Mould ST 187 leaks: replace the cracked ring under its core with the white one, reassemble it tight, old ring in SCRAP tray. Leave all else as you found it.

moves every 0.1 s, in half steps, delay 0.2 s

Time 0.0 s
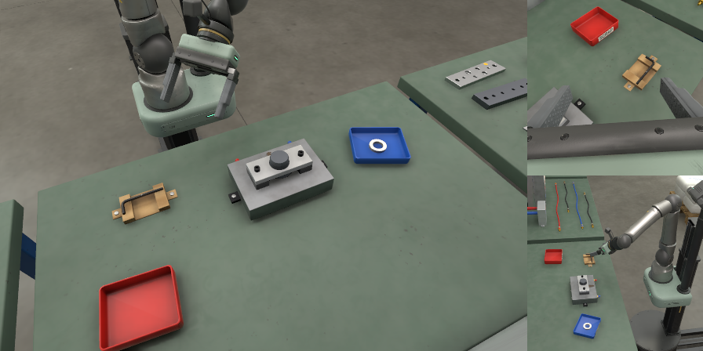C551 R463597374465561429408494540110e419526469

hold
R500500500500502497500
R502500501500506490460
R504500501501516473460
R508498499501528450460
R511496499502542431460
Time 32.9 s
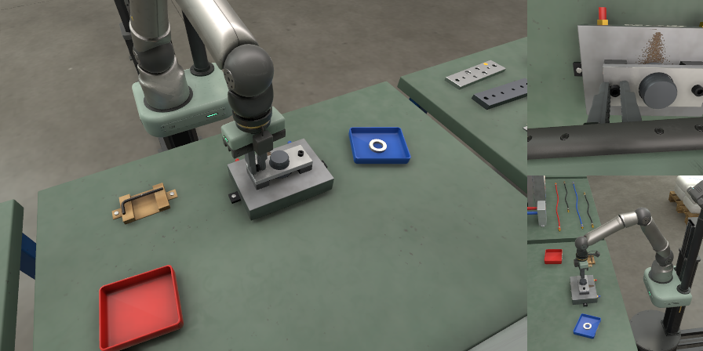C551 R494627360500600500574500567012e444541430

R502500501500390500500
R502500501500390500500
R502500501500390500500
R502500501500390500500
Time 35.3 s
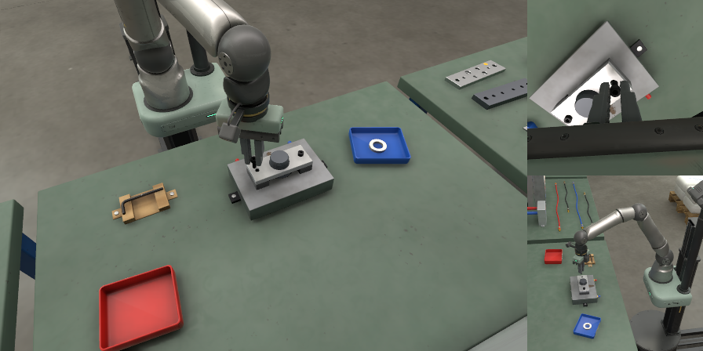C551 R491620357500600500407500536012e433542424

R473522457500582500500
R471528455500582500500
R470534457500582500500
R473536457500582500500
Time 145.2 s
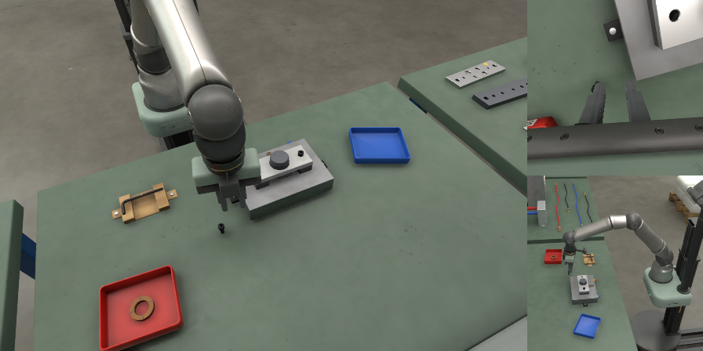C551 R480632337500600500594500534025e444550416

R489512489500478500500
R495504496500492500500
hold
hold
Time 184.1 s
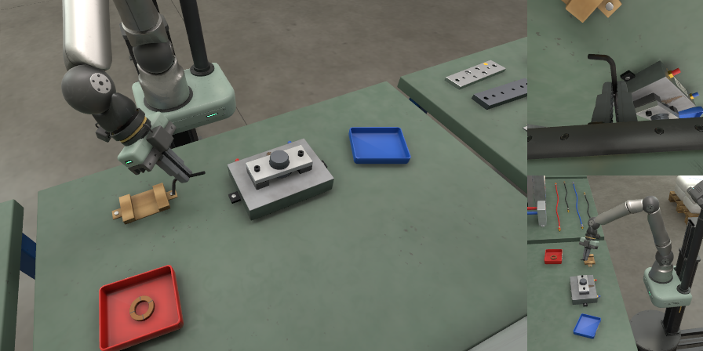C551 R465623353555583498532481593005e424535433

R608476497585540477500
R599482495579532482500
R581486496567524488500
R552492497544516491500
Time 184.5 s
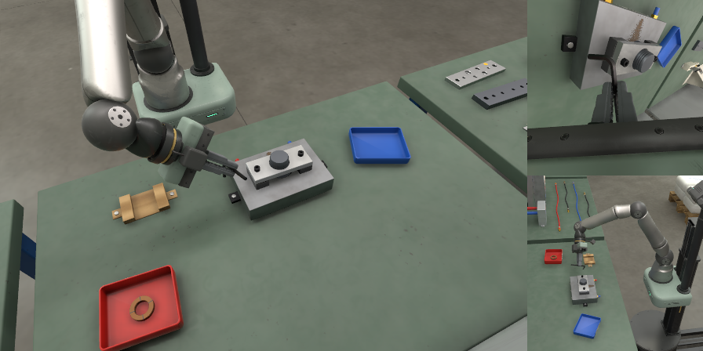C551 R489617352573563525547426548005e430545417

R528496499524508495500
R510496500
hold
R500500500500500500500
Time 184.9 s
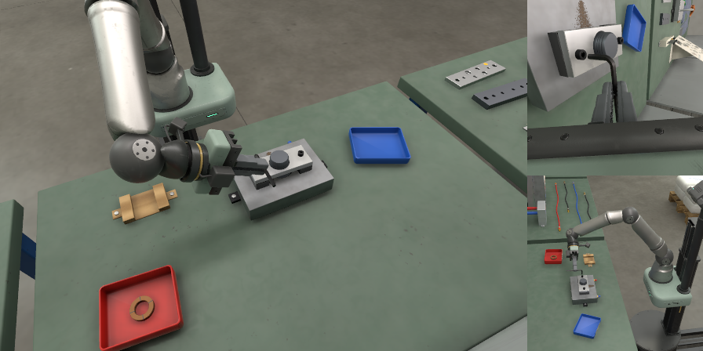C551 R499615351579550535546413520005e432550412

hold
hold
R497502500
R497504500
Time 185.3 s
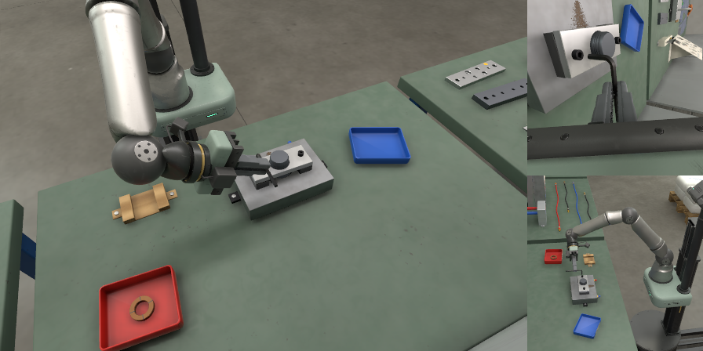C551 R499615351579550535546413520005e432550412

R496508502500502500500
R494512501
R496510499
R498508499
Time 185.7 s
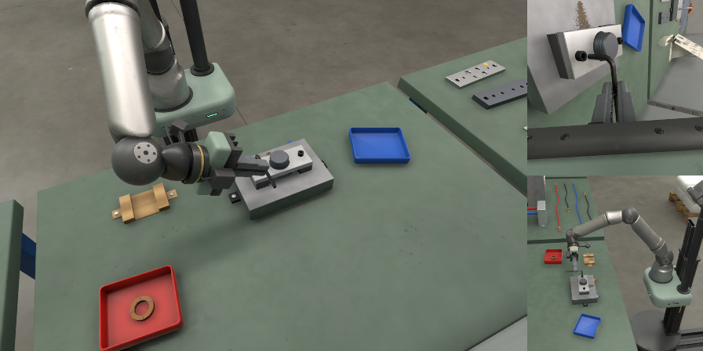C551 R498617352580550534546413520005e432550412

R499504502
R499504502
hold
R503502500
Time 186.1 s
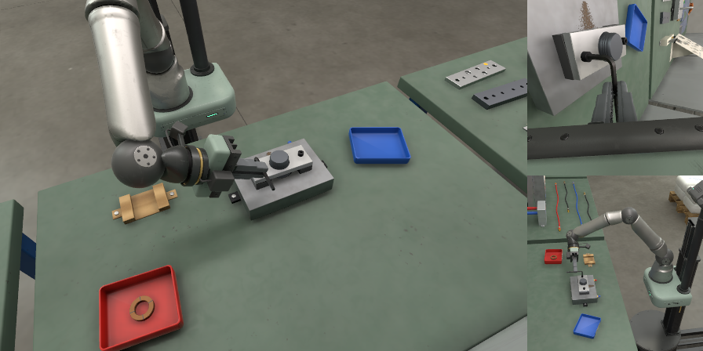C551 R498618352580550534546413520005e431550411

R504502501500496500500
R504502501500494500500
R503502500500500500500
R501504498498506499500
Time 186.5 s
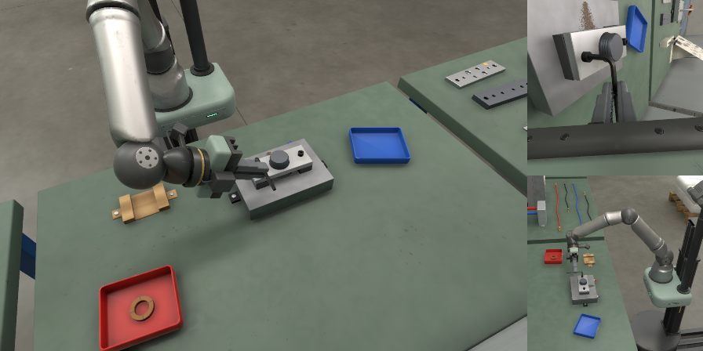C551 R498618352579550536546413520005e432551410

hold
R498500499500502500500
R497498498500504500500
R497498498500506500500
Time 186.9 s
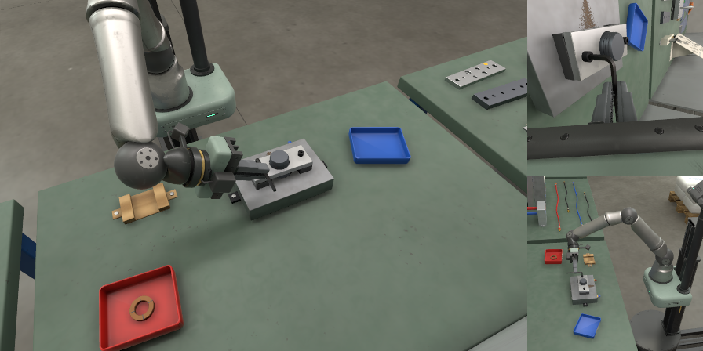C551 R498619352580550534546413519005e432551411

R497498498499502502500
R497500500499496502500
R500502500500494500500
hold
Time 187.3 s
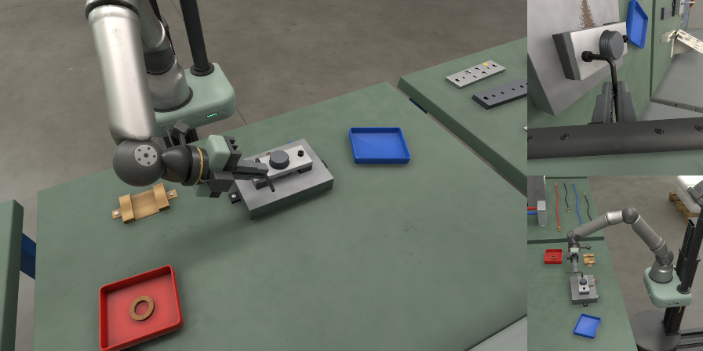C551 R498619352580550532547414519005e431550412

R500502500
R500504500
hold
hold
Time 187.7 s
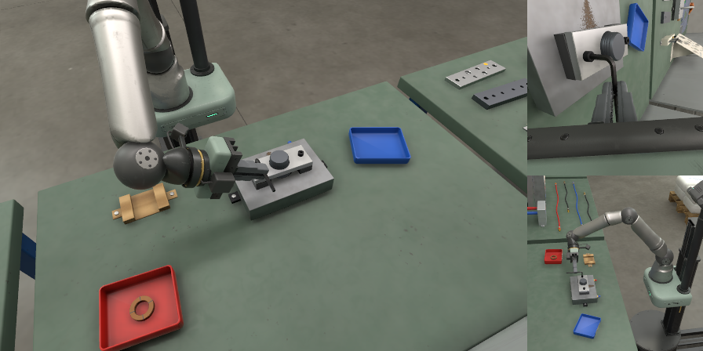C551 R498619352580550534546413520005e432551411

hold
R500500500500500500512
hold
hold
hold
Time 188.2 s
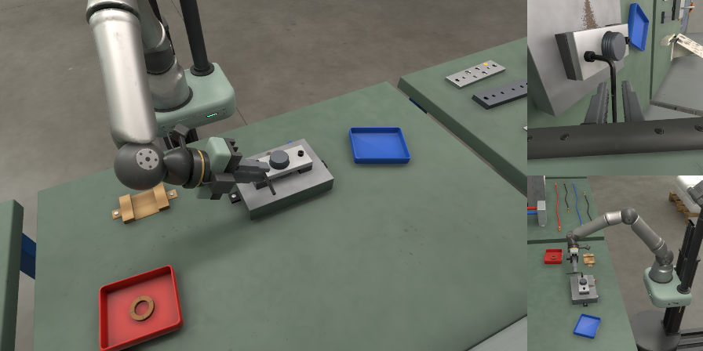C551 R498619352580550534546413520017e432551411

R500500500500500503500
R500500500498500506500
R501502498495500516500
R501504498494500531500
R503506500490498543500
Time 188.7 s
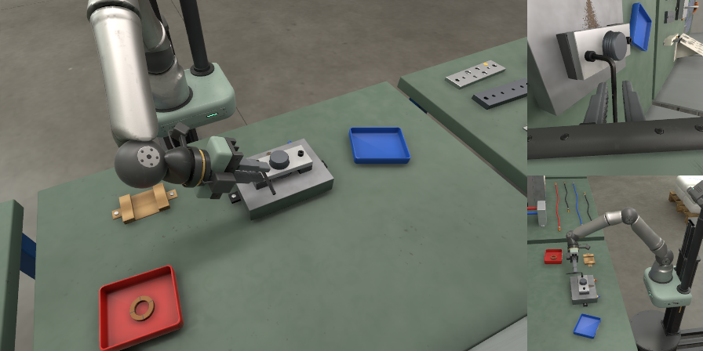C551 R498620351576556533551417521017e433550412

R502506497485498549500
R500504497481498551500
R500504497478498551500
R500504497477496553500
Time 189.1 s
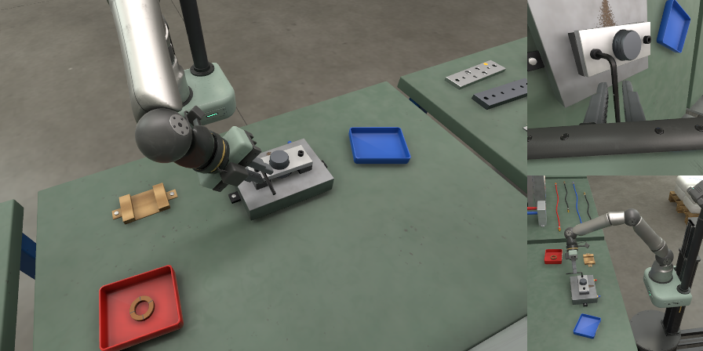C551 R498621351552581527576442529017e441548418

R500504497477496553500
R498504499478498549500
R498502499480498543500
R497502498484498533500
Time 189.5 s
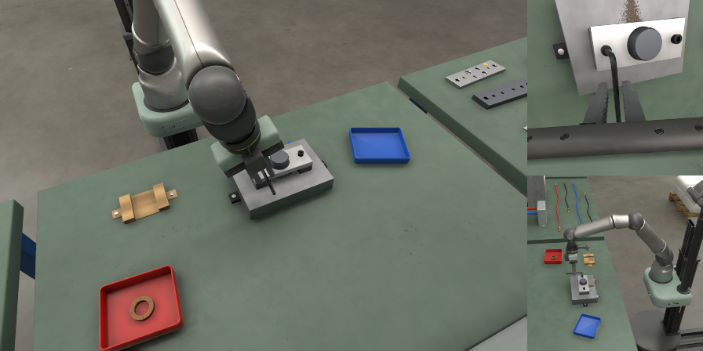C551 R498622350516598512591481537017e451548424

R498502499491498521500
R498502499497498510483
hold
R500500500500500500500
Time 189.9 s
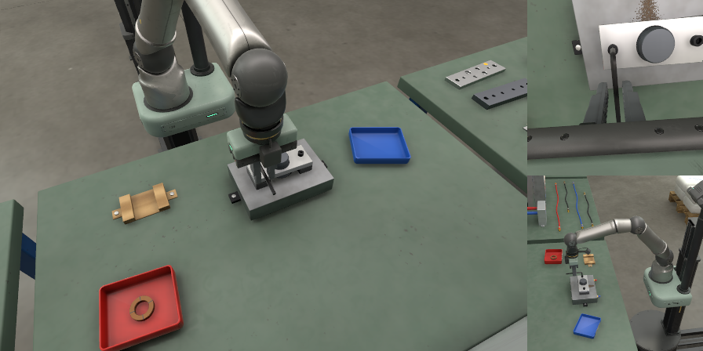C551 R498622350498600505592500539006e457550426

hold
R497500500498506499500
R493500500497516500500
R490500497496522499500
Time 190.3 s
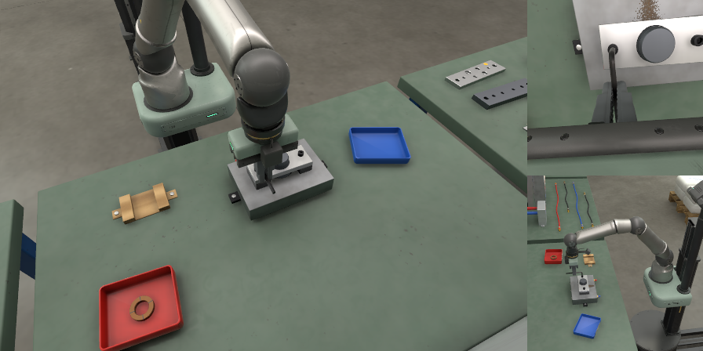C551 R498622350498600505593500537005e457549426

R487500497496526499500
R487500497496528499500
R486500499497526500500
R486500499497528500500
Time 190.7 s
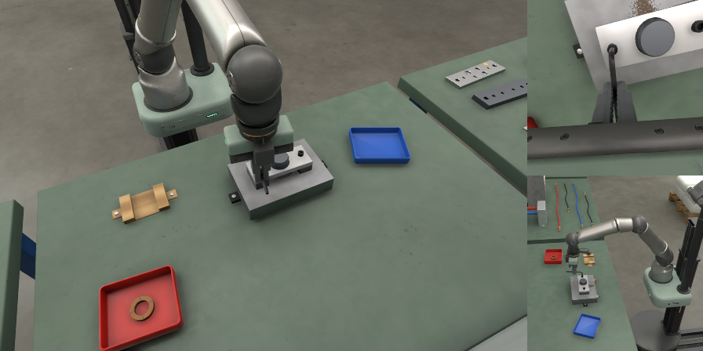C551 R496621350500600501598500519005e456547428

R484500498497528500500
R484500501500528500500
R483500499500528500500
R483500502499528502500
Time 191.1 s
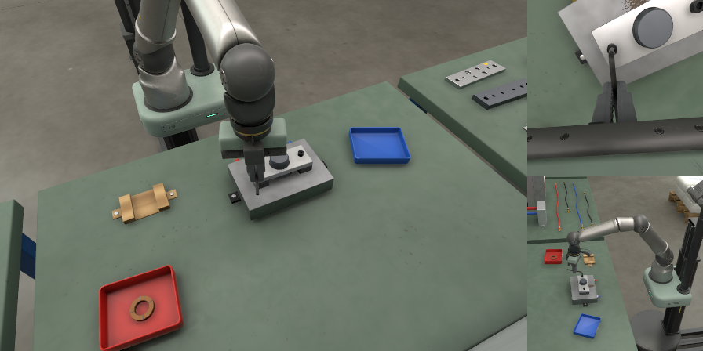C551 R494621349500600500600500499005e455546430

R483500502499528502500
R483500502500528503500
R482500504500528503500
R482500504499528502500
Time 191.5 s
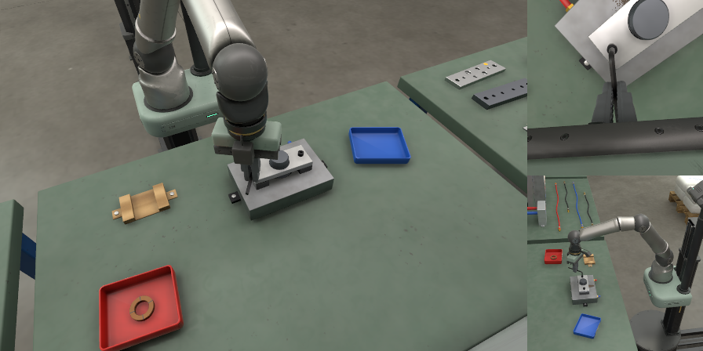C551 R491621350501600500597500478005e455545431

R482500507500530500500
R482500507502530501500
R482500507500530503500e507498510
R484498508500528503500
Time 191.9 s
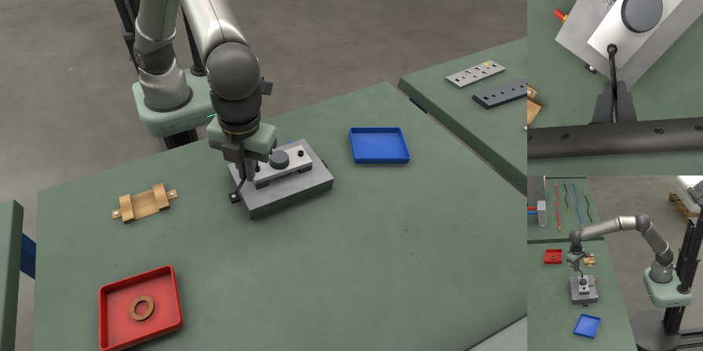C551 R489621351501600500590499457005e455544433

R484498508500530503500
R483498509502530501500
R484498511502530501500
R484498511500530503500
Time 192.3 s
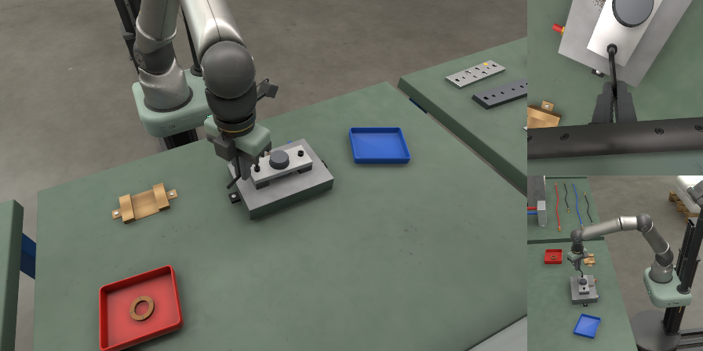C551 R487621352501600500578499438005e455544435

R486498512500530503500
R486498512502530501500
R487498513502530501500
R487498513502530501500
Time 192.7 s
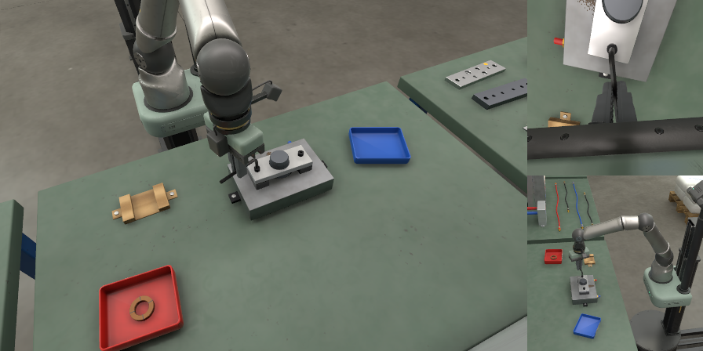C551 R485621354501600499562499422005e455543437

R487498513502530501500
R489498514502532501500
R491498516502532501500
R491498516502532501500
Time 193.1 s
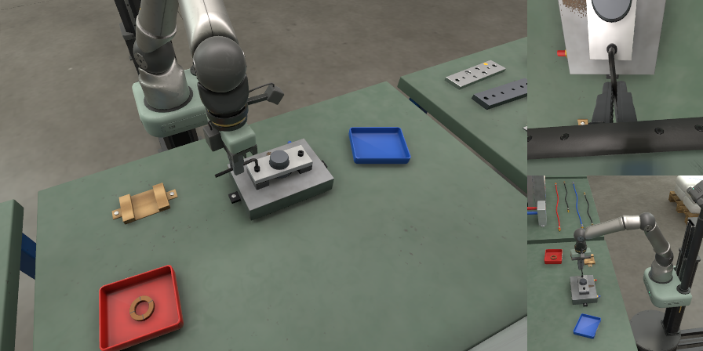C551 R484621356501600499543499410005e455542440

R491498516502532501500
R492498517502532501500
R492498517502532501500
R494498518502532501500
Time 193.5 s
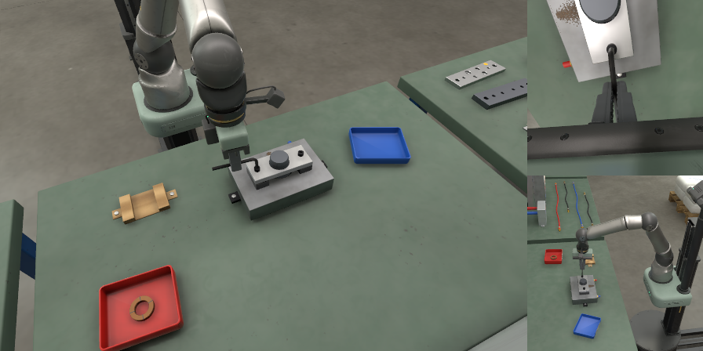C551 R483621358501600499522499402005e455541442

R495498516503532502500
R497498518503532502500
R497498518502532501500
R498498519502532501500
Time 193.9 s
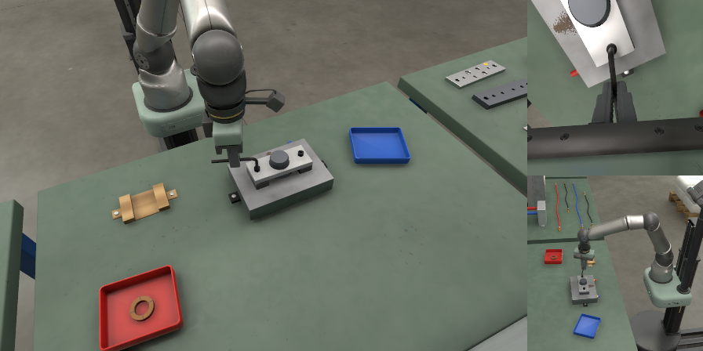C551 R483621360500600499500499400005e456540444

R499498517503532500500
R499498517503534500500
R501498518502534501500
R501498518502534501500e511500516
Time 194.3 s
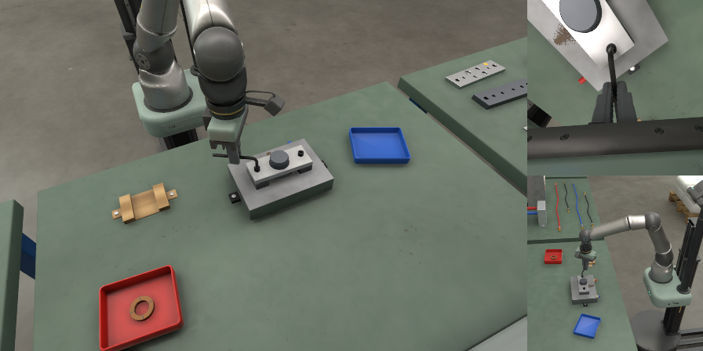C551 R483621363500600499477499403005e456540447

R504498518503534500500
R504498518503534500500
R505498516502534501500
R507498518502534501500
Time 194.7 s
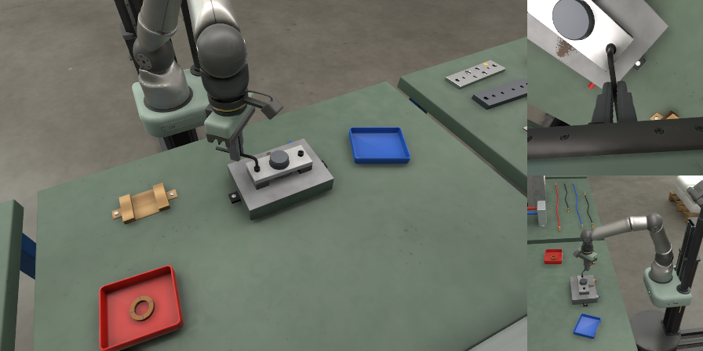C551 R484622365500600499456500410005e458540449

R507498518501534498500
R509498517501534498500
R511498519503534500500
R514498521503536500500
